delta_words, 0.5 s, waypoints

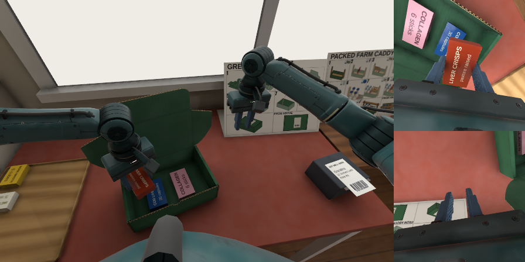R 148 400 439, 0 100 -1, -97 -1 -24, 26. L -160 449 268, -1 100 -1, -78 -1 -63, 51. Base. Head -8 44. Camera 571, 0 70 72, 100 0 0

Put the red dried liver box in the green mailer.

R down 1 L right 102 down 19 away 45 tipaway 1 cw 14 close 9 B500500500
